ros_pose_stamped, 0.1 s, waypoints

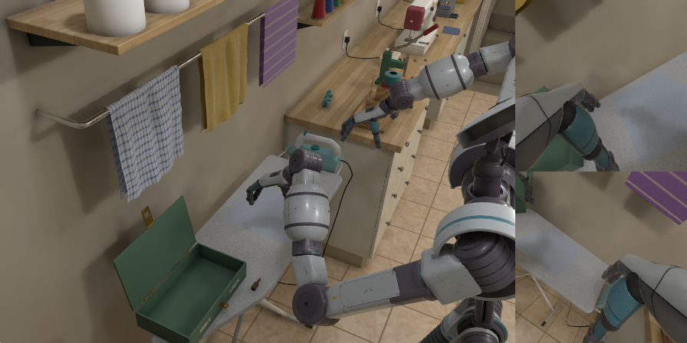R 464 -574 1123, 1 1 -100, 100 1 1, 119, tips 21 -14 152, 30 130 154, 6 130 155. L 669 -110 1071, 0 1 -100, -100 0 0, 119, tips 21 14 152, 30 -130 154, 6 -130 154. Base. Camera 198 1188 2210, 31 -75 -59, -92 -39 2
right_pose: {position: {x: 0.4645, y: -0.5736, z: 1.1228}, orientation: {x: 0.705, y: 0.709, z: 0.005, w: 0.000}}
right_gripper: {position: 0.1190}
right_thumb: {thumb_x: 0.0213, thumb_y: -0.0136, thumb_z: 0.1519}
right_index: {index_x: 0.0299, index_y: 0.1296, index_z: 0.1536}
right_middle: {middle_x: 0.0057, middle_y: 0.1303, middle_z: 0.1545}
left_pose: {position: {x: 0.6687, y: -0.1104, z: 1.0711}, orientation: {x: -0.706, y: 0.708, z: 0.002, w: 0.002}}
left_gripper: {position: 0.1190}
left_thumb: {thumb_x: 0.0214, thumb_y: 0.0135, thumb_z: 0.1519}
left_index: {index_x: 0.0299, index_y: -0.1296, index_z: 0.1536}
left_middle: {middle_x: 0.0058, middle_y: -0.1301, middle_z: 0.1545}
base: {forward: 0.0000, left: 0.0000, turn_left: 0.000}

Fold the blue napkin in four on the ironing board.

right_pose: {position: {x: 0.4657, y: -0.5715, z: 1.1244}, orientation: {x: 0.707, y: 0.707, z: 0.000, w: 0.000}}
right_thumb: {thumb_x: 0.0212, thumb_y: -0.0135, thumb_z: 0.1519}
right_index: {index_x: 0.0300, index_y: 0.1295, index_z: 0.1536}
right_middle: {middle_x: 0.0057, middle_y: 0.1302, middle_z: 0.1545}
left_pose: {position: {x: 0.6699, y: -0.1073, z: 1.0720}, orientation: {x: -0.706, y: 0.708, z: 0.000, w: 0.000}}
left_index: {index_x: 0.0300, index_y: -0.1295, index_z: 0.1536}
base: {forward: -0.0123, left: -0.0141, turn_left: -0.069}
